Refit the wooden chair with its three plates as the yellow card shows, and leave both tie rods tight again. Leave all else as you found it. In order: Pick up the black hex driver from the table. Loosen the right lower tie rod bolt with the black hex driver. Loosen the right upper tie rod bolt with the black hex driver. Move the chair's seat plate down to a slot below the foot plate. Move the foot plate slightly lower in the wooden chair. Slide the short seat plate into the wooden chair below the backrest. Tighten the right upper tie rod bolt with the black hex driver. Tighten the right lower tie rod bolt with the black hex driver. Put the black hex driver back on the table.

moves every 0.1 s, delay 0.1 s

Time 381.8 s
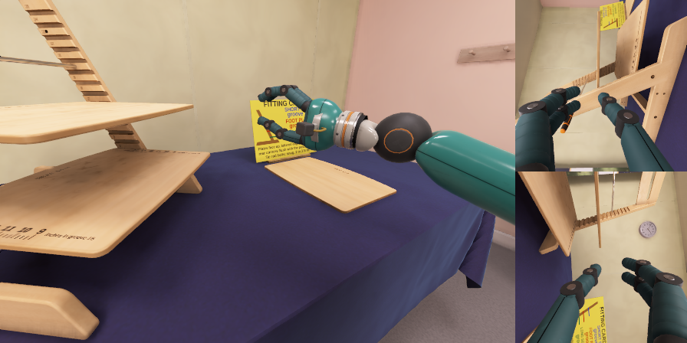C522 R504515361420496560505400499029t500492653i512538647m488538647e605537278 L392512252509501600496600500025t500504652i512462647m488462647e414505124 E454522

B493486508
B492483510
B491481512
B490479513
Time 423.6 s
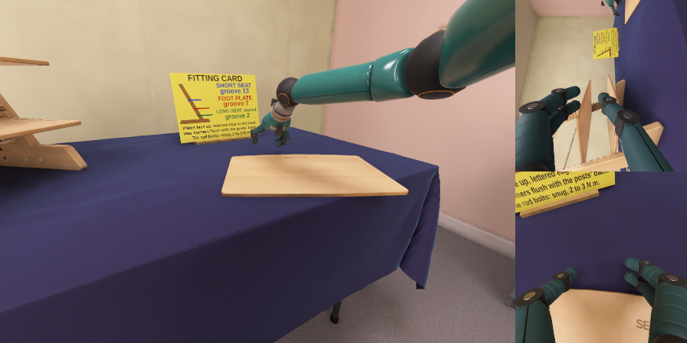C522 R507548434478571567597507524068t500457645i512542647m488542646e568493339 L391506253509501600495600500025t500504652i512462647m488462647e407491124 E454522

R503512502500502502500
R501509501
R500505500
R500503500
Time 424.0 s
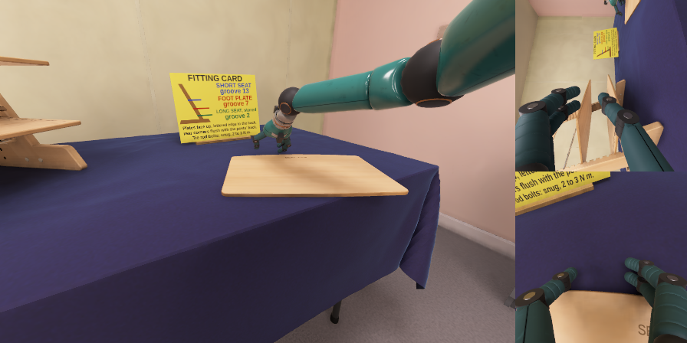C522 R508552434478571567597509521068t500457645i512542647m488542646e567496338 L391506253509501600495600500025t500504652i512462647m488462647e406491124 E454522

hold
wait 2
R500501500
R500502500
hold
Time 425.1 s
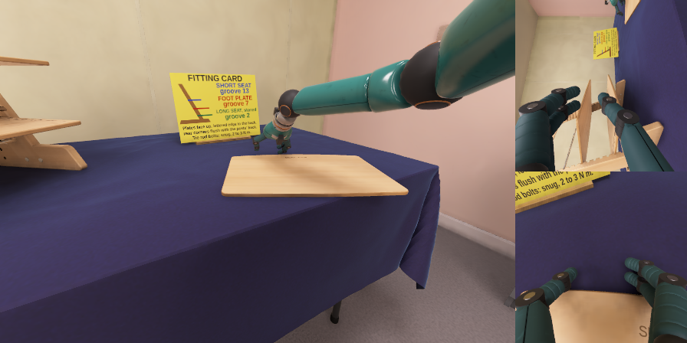C522 R508554434478571567597509522068t500457645i512542647m488542646e567497338 L391506253509501600495600500025t500504652i512462647m488462647e406491124 E454522

R500501500
hold
hold
R500502500
R500503500
hold
Rm500500501
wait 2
R499503497
R499503494
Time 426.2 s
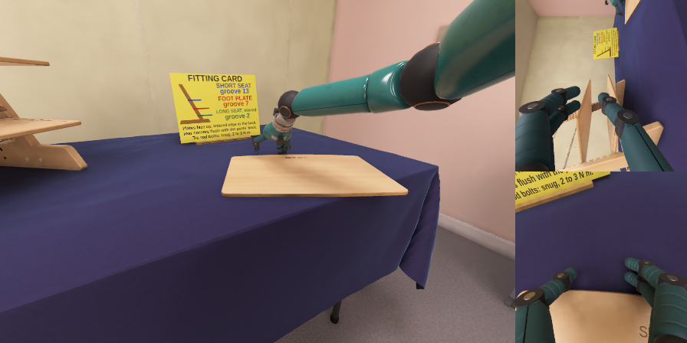C522 R508554434479571567597509522068t500457645i512542647m488542647e567497338 L391506253509501600495600500025t500504652i512462647m488462647e407491125 E454522

R498503489
R497503483
R497503479
R496503476
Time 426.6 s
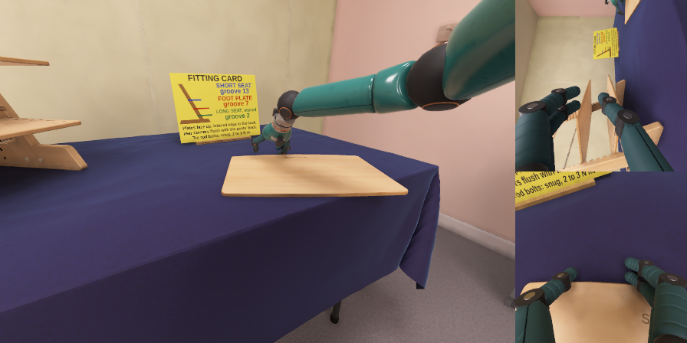C522 R507554430479571568597509522068t500457645i512542647m488543647e570497337 L391506253509501600495600500025t500504652i512462647m488462647e407491124 E454522

R496503474e514498496
R496503474
R497504474m500500499e512505493
R497503473e510512491
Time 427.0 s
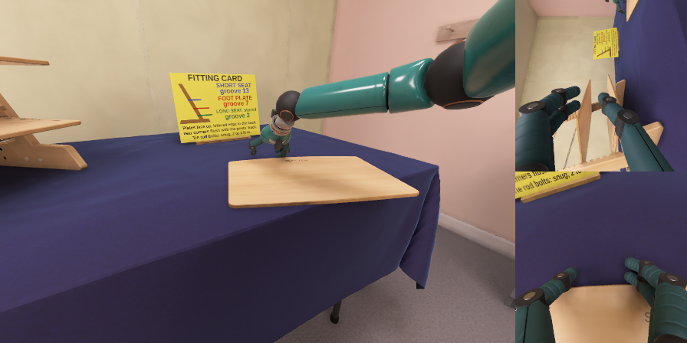C522 R506553420478570568597509522068t500457645i512542647m488542647e576496335 L391506253509501600495600500025t500504652i512462647m488462647e406491124 E454522

R496503473e509515489
R496503474e507517489
R497503474e506518488
R497503474m500501500e505519488
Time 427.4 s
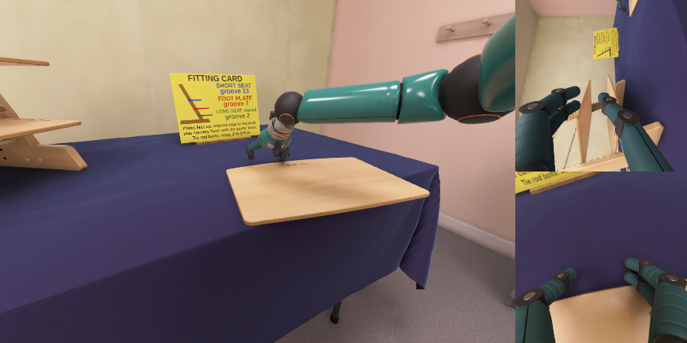C522 R504554410478570568597509522068t500457645i512542647m488541646e580502331 L391506253509501600495600500025t500504652i512462647m488462647e407491124 E454522

R497503477e503520487
R498503480499501500500e501520488
R498503485m500501500e500516490
R499504490e499512492
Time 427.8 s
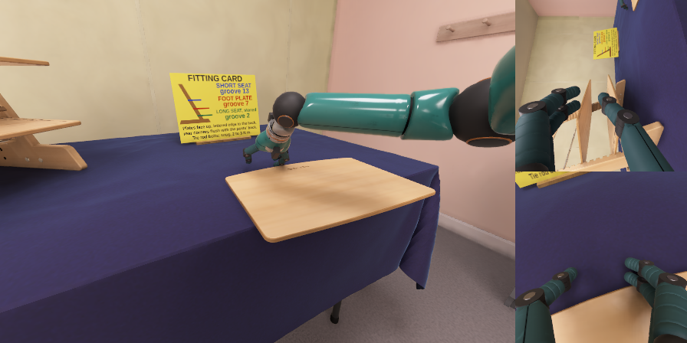C522 R503553401478571567597509522068t500457645i512542647m488542646e581509326 L391506253509501600495600500025t500504652i512462647m488462647e406491124 E454522

R500503494e500508495
R501503496
hold
hold
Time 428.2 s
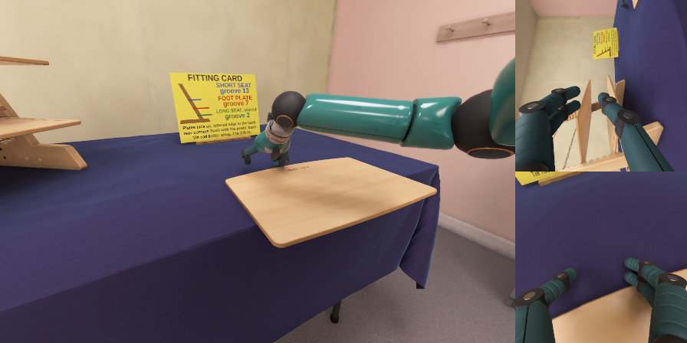C522 R502553399479571567597509522068t500457645i512542647m488542646e581512324 L391506253509501600495600500025t500504652i512462647m488462647e406491124 E454522

Rm500501501
Re495516490
Re488530482
Rm500501500e483535478
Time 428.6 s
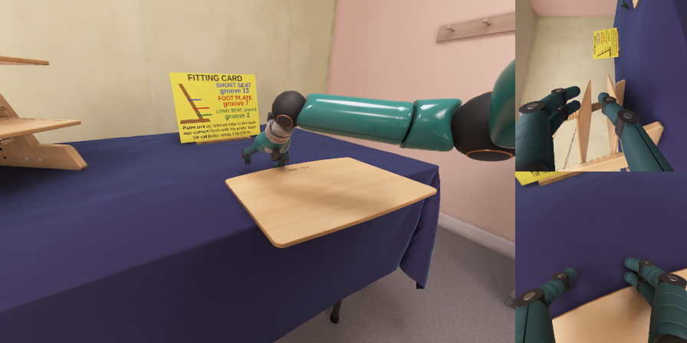C522 R502553399478571567597509522068t500457645i512542647m488542647e580515323 L391505253509501600495600500025t500504652i512462647m488462647e406491124 E454522

Re480534477
Re477532477
R501504499e474529477
Re471527477
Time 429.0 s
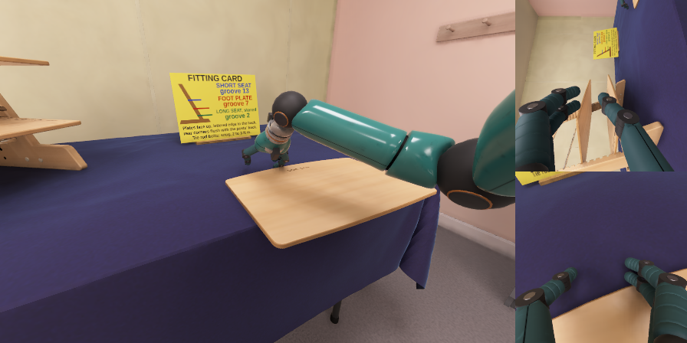C522 R502553399478571567597509522068t500457645i512542647m488542647e572528314 L391506253509501600495600500025t500504652i512462647m488462647e406491124 E454522

Re468524477
Re466522477
R501504498e464518478
Re462515479
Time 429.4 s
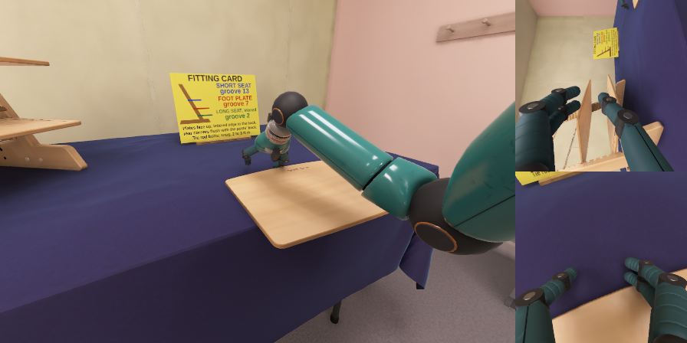C522 R502553399478571567597509522068t500457645i512542647m488542647e559538305 L391506253509501600495600500025t500504652i512462647m488462647e407491124 E454522

Re460511480
R502504499e459508481
Re459505483
Re459501484
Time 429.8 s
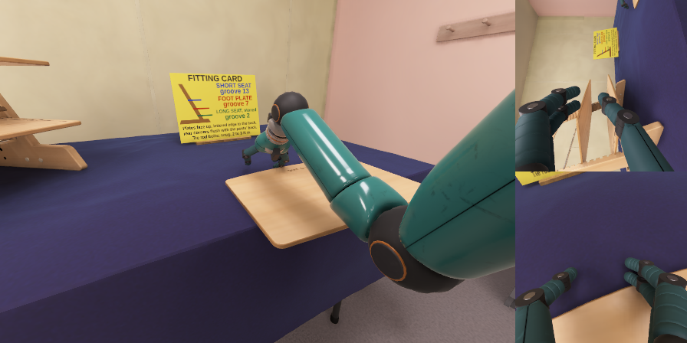C522 R502553399478571567597509522068t500457645i512542647m488541647e542543297 L391506253509501600495600500025t500504652i512462647m488462647e407491124 E454522

R501503498m500503500e464498487
R501500498e478498493
R501495499
R500487499
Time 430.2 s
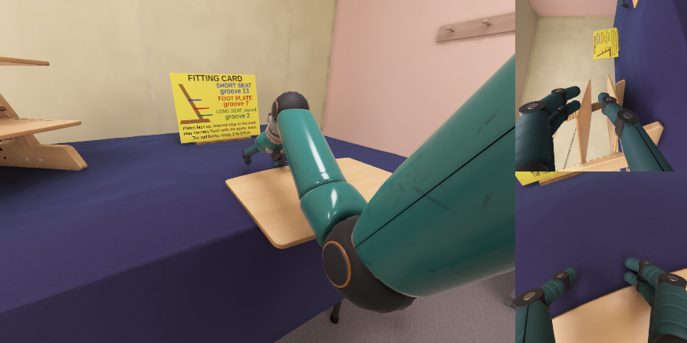C522 R502553398478571567597509522068t500457645i512542647m488541647e529542293 L391506253509501600495600500025t500504652i512462647m488462647e407491124 E454522

R498479497m500503499
R495475490m500499500
R492475481
R488476471
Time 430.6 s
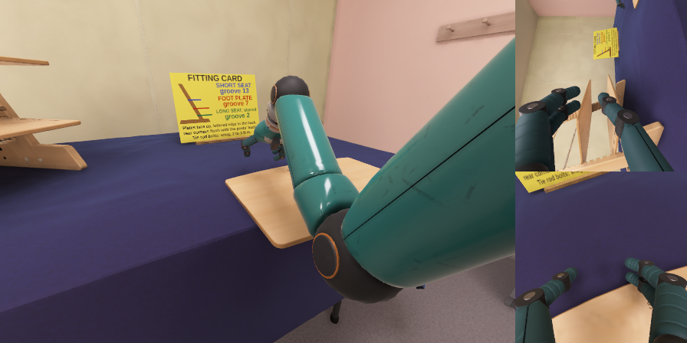C522 R501545396478571567597509521069t500457645i512542647m488544646e526541294 L391505253509501600495600500025t500504652i512462647m488462647e406491124 E454522

R486478463
R485480457
R484481455
R483481455e488501477
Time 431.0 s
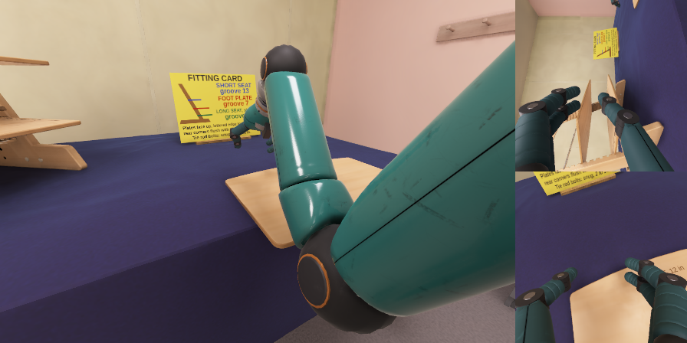C522 R496535381478571567597509521068t500457645i512542647m488542647e521542287 L391506253509501600495600500025t500504652i512462647m488462647e406491124 E454522

R483481455
R483481455
R483482456
R485483460
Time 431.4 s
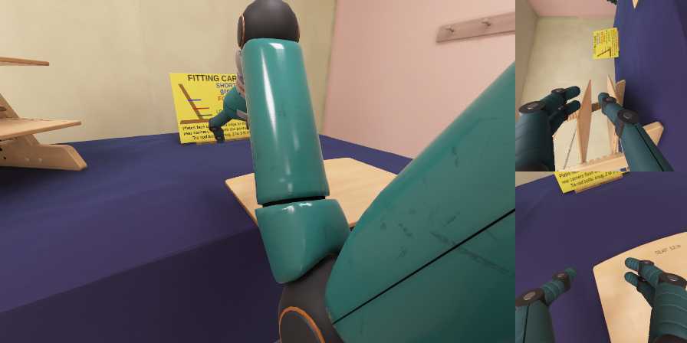C522 R489526361478571567597509521068t500457645i512542647m488542647e515542276 L391506253509501600495600500025t500504652i512462647m488462647e406491124 E454522

R488486468e490497487
R492491478
R495495487
R497497494
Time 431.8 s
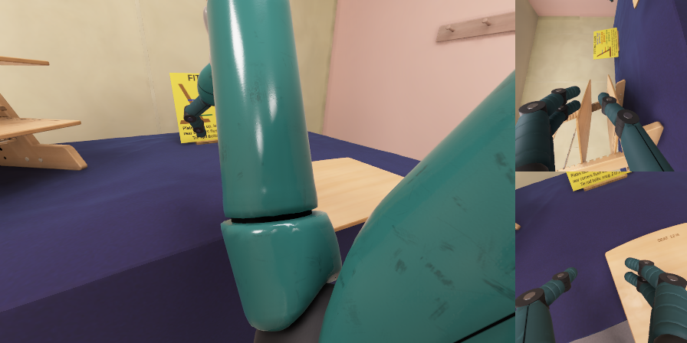C522 R484520346479571567597509521068t500457645i512542647m488542647e510541269 L391506253509501600495600500025t500504652i512462647m488462647e406491124 E454522

hold
hold
hold
B495502495
B485505483
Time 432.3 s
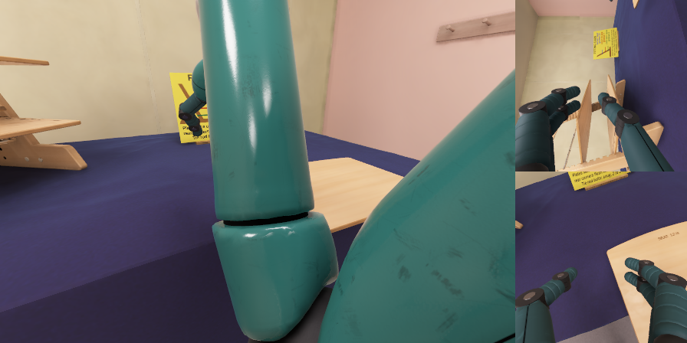C522 R483519345478571567597510521068t500457645i512542647m488542647e509540268 L391506253509501600495600500025t500504652i512462647m488462647e406491124 E454522

B472510468
B460516454
B451520444
B446523437
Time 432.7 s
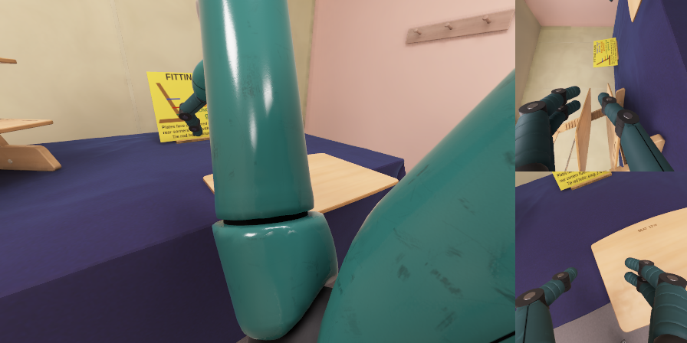C522 R483519345479571567597510521068t500457645i512542647m488542647e509540268 L391506253509501600495600499025t500504652i512462647m488462647e406491124 E454522

B445524434
R500500500 B446523436
B450520441
B458517450
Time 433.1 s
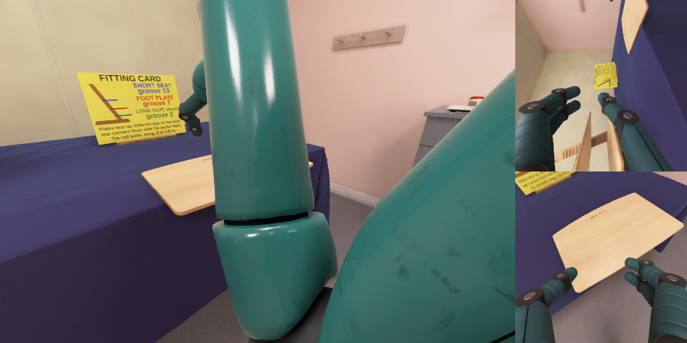C522 R483519345478571567597510521068t500457645i512542647m488542647e509541268 L391505253509501600495600500025t500504652i512462647m488462647e406491125 E454522

R499501501 B468513462
B481508477
B493503491
hold
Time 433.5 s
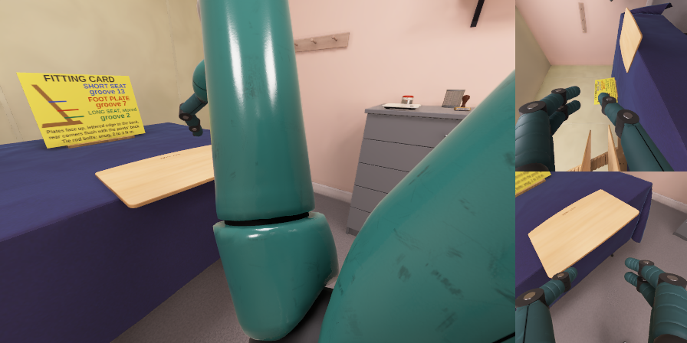C522 R483519345478571567597510521068t500457645i512542647m488542647e509541269 L391505253509500600495600500025t500504652i512462647m488462647e406491125 E454522

hold
hold
hold
hold
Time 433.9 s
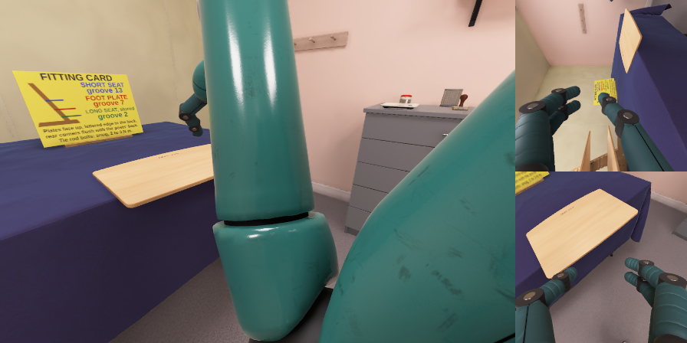C522 R483519345478571567597510521068t500457645i512542647m488542647e509540268 L391506253509501600495600500025t500504652i512462647m488462647e407491124 E454522

hold
E503499
E520496
E547492
E570489
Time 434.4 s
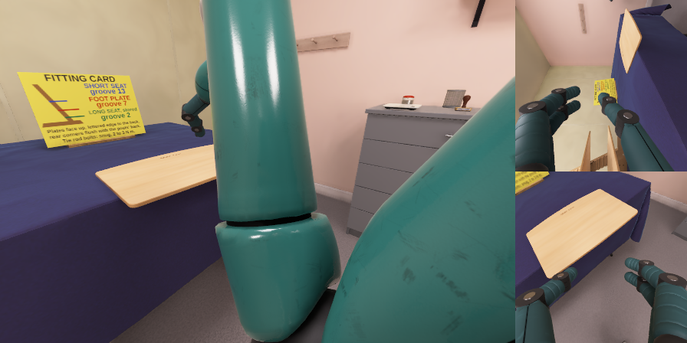C522 R485519345480571567598510519068t500457645i512542647m488542647e510541268 L391506256511501599495600500025t500504652i512462647m488462647e404491126 E455522

E574488
E556491
hold
hold
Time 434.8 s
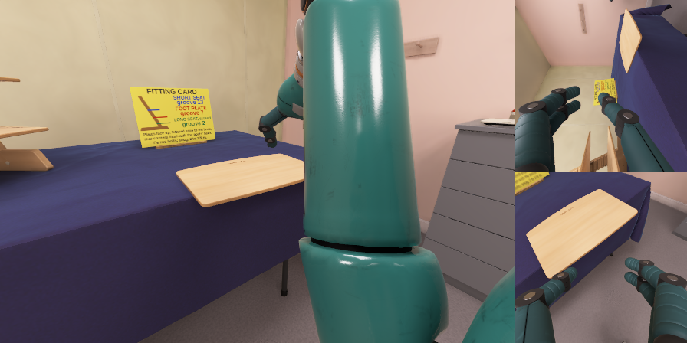C519 R520520344500571570599510491068t500457645i512542647m488542647e522542263 L404507285538501592495600501025t500504652i512462647m488462647e380492157 E472519

hold
hold
hold
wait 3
R498500502501498499500
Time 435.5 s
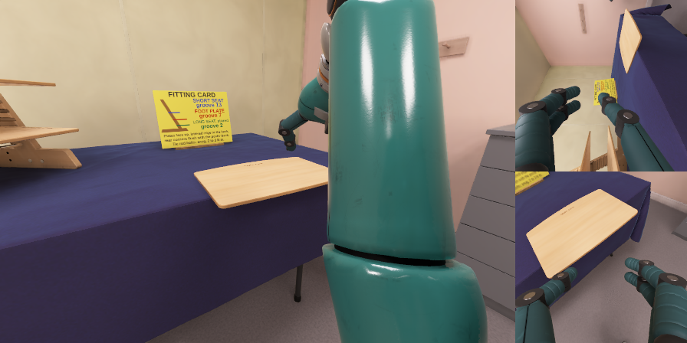C519 R525520343503571570599510486068t500457645i512542647m488542647e523542262 L407507289543501590495600501025t500504652i512462647m488462647e377492163 E474519

R496499504502494497500
R493498507503491495500
R491498509505488494500e504502499
R488498511506485493500e505503497
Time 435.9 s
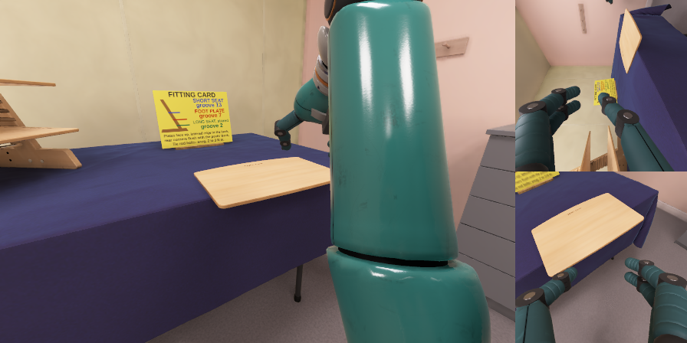C519 R522520346499568573600504497068t500457645i512542647m488542647e525542263 L407507289543501590495600501025t500504652i512462647m488462647e377492163 E474519

R484498512508482491500e508504498
R481497513510479489500e511505498
R478497512511477488500e512505498
R475496511513475488500e514505498
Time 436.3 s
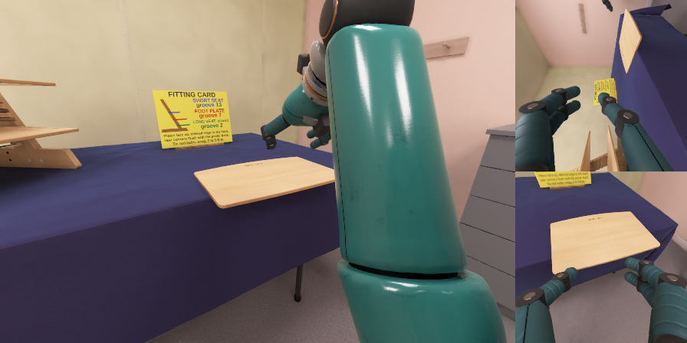C519 R515518351487559579596488525068t500457645i512542647m488542647e528544262 L407507289543501590495600501025t500504652i512462647m488462647e377492163 E474519

R472496510514473488500e515506498
R470496507516473488500e517506497
R468495504518473488500e518506496
R468496501520472488500e519506495
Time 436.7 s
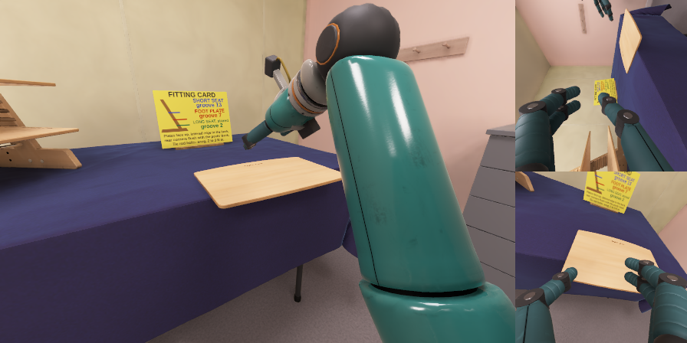C519 R501516355464546581575463554068t500457645i512542647m488542647e534546261 L407507289543501590495600501025t500504652i512462647m488462647e377492163 E474519

R469495498522473490500e521506495
R471496495523475492500e522507495
R474495492524477493500e522506495
R478494490525479495500e523505494
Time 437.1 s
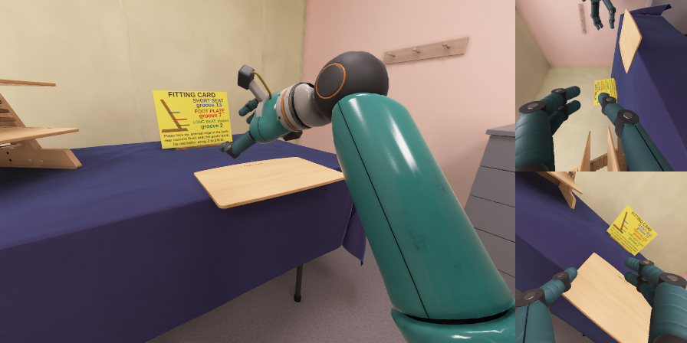C519 R487514353438526574544434560068t500457645i512542647m488542647e543549259 L407507289543501590495600501025t500504652i512462647m488462647e377492163 E474519

R483494489525482498500e524504493
R489495489524486500500e525504493
R495495491524490501500e525503493
R502496494523495502500e525502493
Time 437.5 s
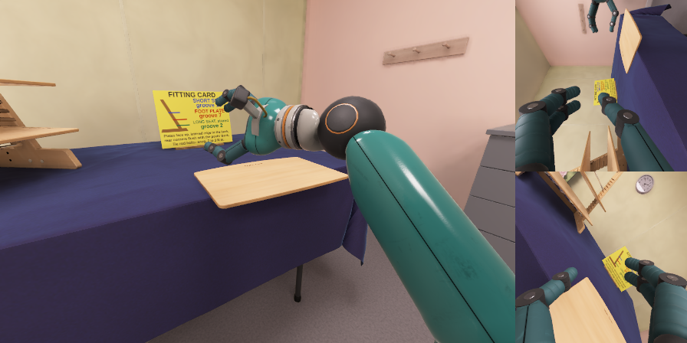C519 R480511348422502563530414541068t500457645i512542647m488542647e553551257 L407507289543501590495600501025t500504652i512462647m488462647e377492163 E474519

R509498497520499503500e525501493
R515500501518503504500e524500493
R520503505516506503500e524499493
R525508509512510502500e523499493
